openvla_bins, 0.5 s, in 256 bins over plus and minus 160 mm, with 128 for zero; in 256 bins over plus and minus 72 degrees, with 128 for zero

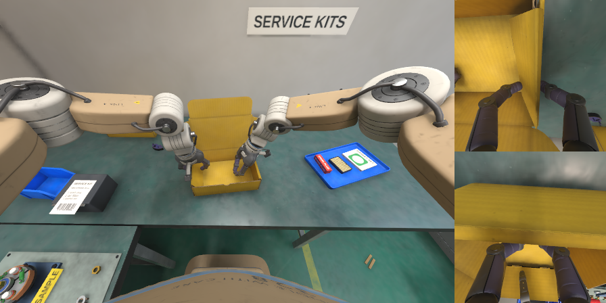R 35 78 619, -35 63 69, 12 77 -63, 0, tips 0 -7 146, 0 5 146. L -121 68 601, 3 45 89, -99 12 -3, 24, tips 0 20 144, 0 -21 145. Base. Head 0 48. Camera 1333, 0 -67 -75

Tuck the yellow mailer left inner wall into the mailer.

128 128 128 128 128 128 0 128 128 128 128 128 128 123 131 130 135 132 123 1 128 121 126 128 137 125 128 128 128 128 128
